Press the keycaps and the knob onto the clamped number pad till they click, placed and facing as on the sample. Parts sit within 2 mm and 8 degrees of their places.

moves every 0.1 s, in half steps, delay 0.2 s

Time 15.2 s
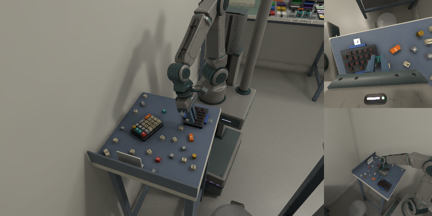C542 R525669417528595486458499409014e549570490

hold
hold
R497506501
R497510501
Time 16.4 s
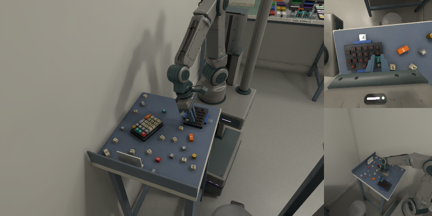C542 R526672420529595488464500407014e549569490

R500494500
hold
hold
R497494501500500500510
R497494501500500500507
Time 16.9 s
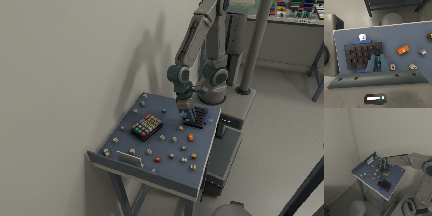C542 R526672420529595489464500407014e550570490

hold
hold
hold
hold
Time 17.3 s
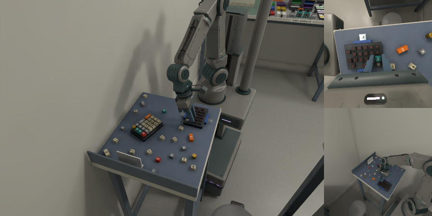C542 R525671420529595489464500407021e550569490

R502486501
R499472497500502500506
R494474480500518500500
R486484454500538500500
R474494419500562500500
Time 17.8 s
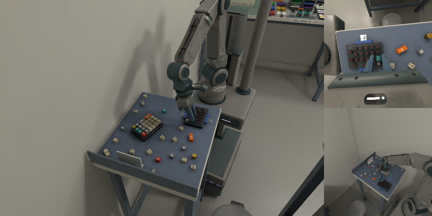C542 R525668420529595489463500407026e551569491

R464502389499580502500
R458522376499588502500
R460538380498586499500
R468542406498572499500
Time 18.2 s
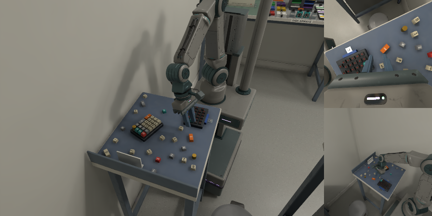C542 R520666405522595479429500429027e546571486

R476536434499554502500
R489522468499530502500
hold
hold
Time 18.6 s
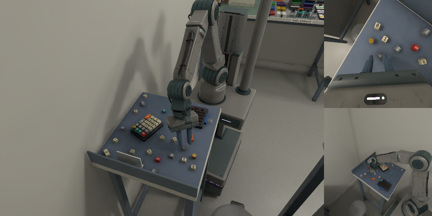C542 R514674385509595471404500473027e537576474

hold
R500506500
R499512502
hold
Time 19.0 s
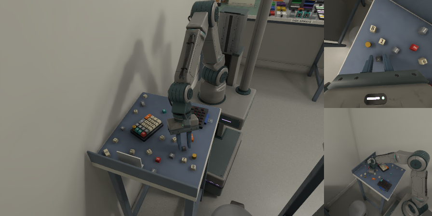C542 R513675383507595470402500478027e537576473

hold
hold
R500500500500498500473
hold
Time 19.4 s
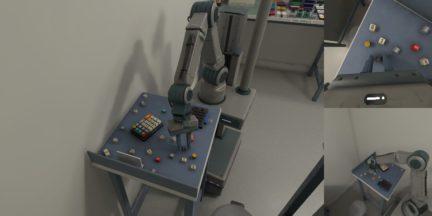C542 R513677384507595470402500478027e536576473

R500500500500500500500
hold
hold
hold
R500462500
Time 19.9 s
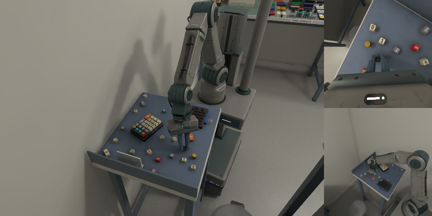C542 R513677384507595470403500477014e536576473

R501426503500502500500
R507430523500510500500
R513460548500522500500
R526484585500538500500
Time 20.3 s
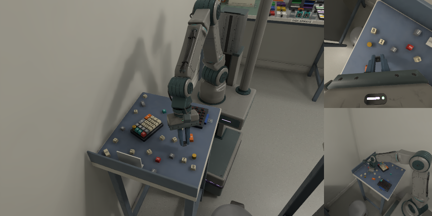C542 R513669384507595470402500478014e539575475

R536496618500550500500
R541508634502554501500
R538516630502552501500
R529518604503544499500
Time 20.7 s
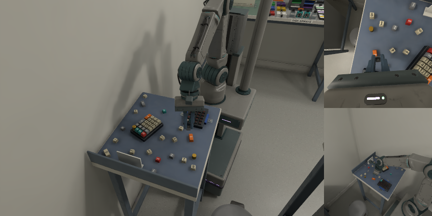C542 R519664404497595468400500508014e554569489

R520516571501532498500
R508510533501516498500
R503504511
hold
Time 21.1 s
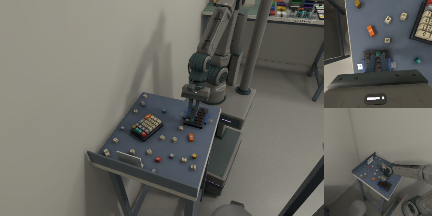C542 R525667423489595471406500535014e572569505

hold
R500508500
R502518501
R502522501
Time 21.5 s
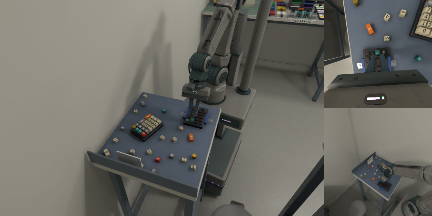C542 R525668423489595471407500536014e573569505

R500518500
R500520500
R500524500
R500524500
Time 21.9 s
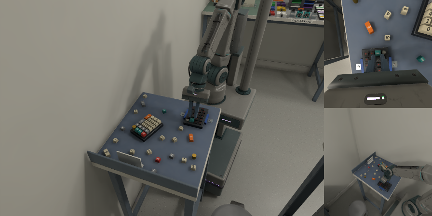C542 R525671424489595471407500536014e571568504

R500522500
R500510500
R500498500
R500496500
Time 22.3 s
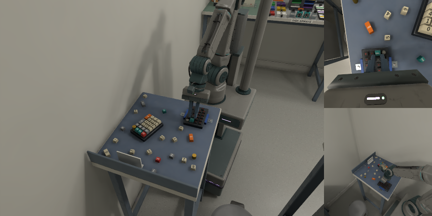C542 R525671424489595470407500536014e571568504

hold
hold
R500494500500500500510
R500494500500500500507
hold
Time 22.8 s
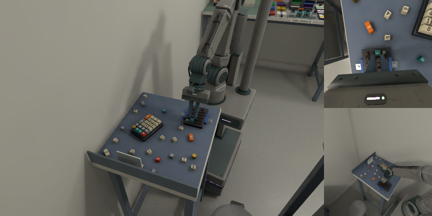C542 R525671424489595471407500536014e571569504

hold
hold
hold
R500486500
R498472499500498500506e519502507
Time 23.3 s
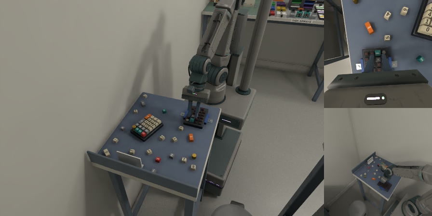C542 R525670424489595471407500536021e571568504

R487474490500484500500
R470486477500466500500
R446494458500442500500
R430498446500426500500
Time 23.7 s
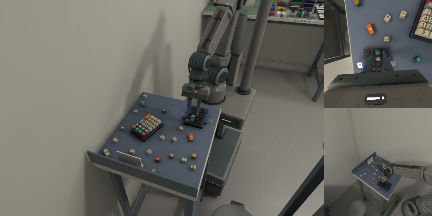C542 R524666423490595471405500532027e573569505

R419502437500418500500
R416506438500418500500
R416520438498416499500
R420538443498420499500
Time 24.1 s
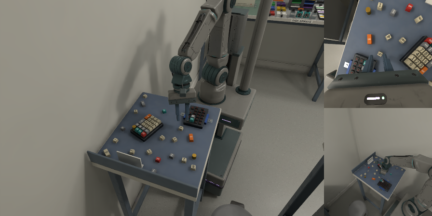C542 R511666412505595470401500483027e555569492

R436544455497434501500
R459538471499452502500
R482520487499474502500
R493508496
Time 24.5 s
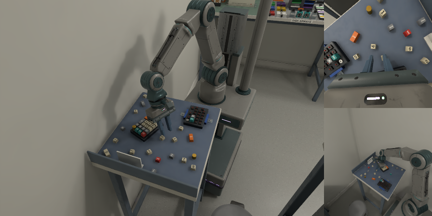C542 R494672401521595477425501434027e532577476

hold
hold
R500506500500500500500
R500512500
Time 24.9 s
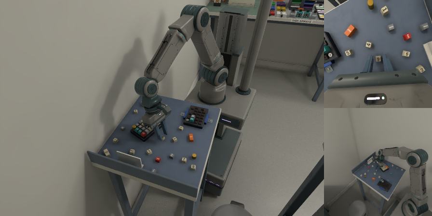C542 R492675399523595479433500425027e527579473

hold
hold
hold
R500500500500500500473
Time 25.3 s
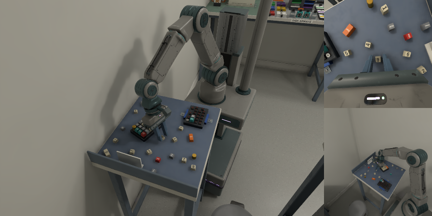C542 R492677399523595480433500425027e527580473

hold
hold
hold
hold
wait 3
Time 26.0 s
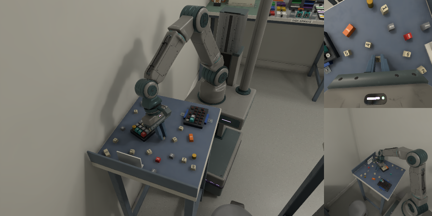C542 R492677399523595480433500425014e527580473

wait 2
R500466500
R502436504500502500500
R515440514500516500500
R532466524500534500500
R556486543500556500500
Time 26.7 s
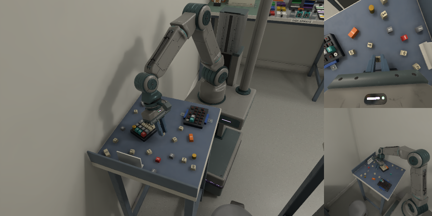C542 R493668399522595479432500427014e529578474

R576494560500574500500
R588500572500582500500
R588502574502582501500
R587504573502582501500
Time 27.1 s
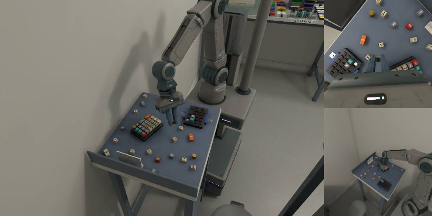C542 R505665409511595471407500463014e545571485

R581506570501580498500
R564508557501568498500e591508557
R542508539501550498500
R521506520503526499500
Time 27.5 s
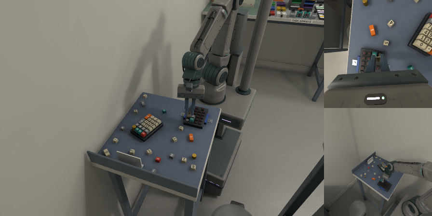C542 R523666424494595469402500520014e569568504

hold
R500500500500502500500
hold
hold
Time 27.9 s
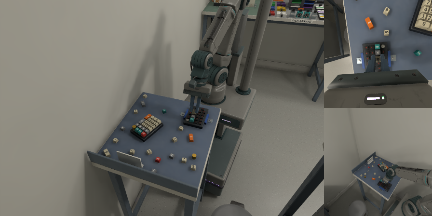C542 R527667428489595472407500536014e578570508

R498510499
R498520499
R500522500
R500518500
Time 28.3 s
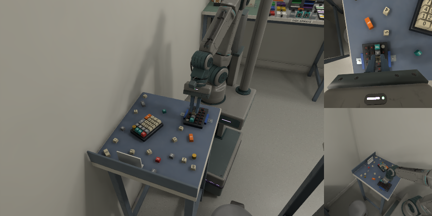C542 R527668428488595471407500536014e578570508

R500518500
R500524500
R500524500
hold
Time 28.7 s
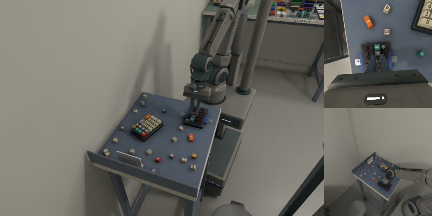C542 R527671428488595471407499536014e576569507

R500510500
R500498500
R500494500
hold
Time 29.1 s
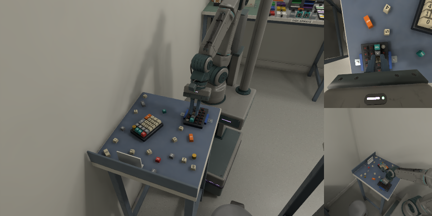C542 R527671428488595471407500536014e576569507

hold
R500494500500500500510
R500494500500500500507
hold
hold
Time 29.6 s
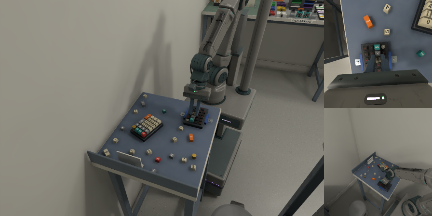C542 R527671428488595471407500536024e576569507

hold
hold
R500486500
R498472499500498500506
R486472485500488500500
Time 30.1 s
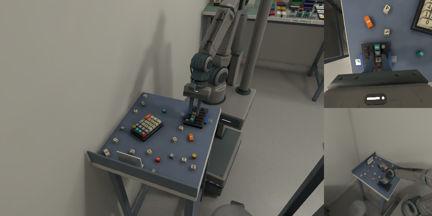C542 R527670428488595471407500536021e577569507

R467486466500478500500
R437496438501464498500
R417498417500454500500
R405500405498448499500
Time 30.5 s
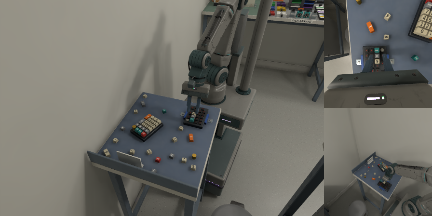C542 R523666424491595471404500529027e574569506

R405500405498448499500
R402500406500448500500
R402504406500448500500
R404522407497448501500
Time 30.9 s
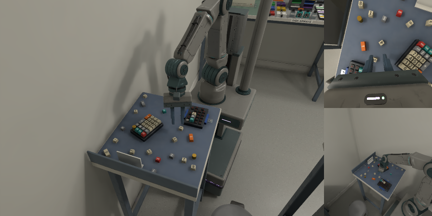C542 R505665406502595469400500493027e550570488

R408540412497452501500e378572424
R427546431497460501500
R452538452497470501500
R478518478499484502500
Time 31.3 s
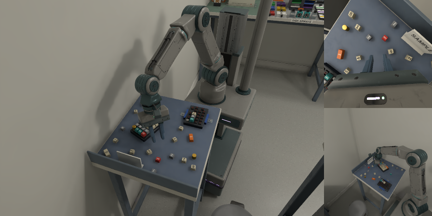C542 R485670387513595473410500457027e524582470

R493506491
hold
hold
R502506501
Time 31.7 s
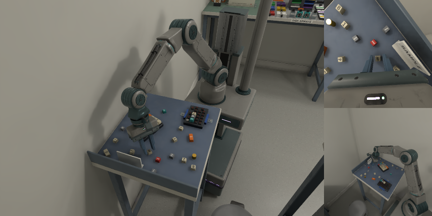C542 R479675380517595475417500445027e515589464

R502512501
hold
R500502500500498500500
hold
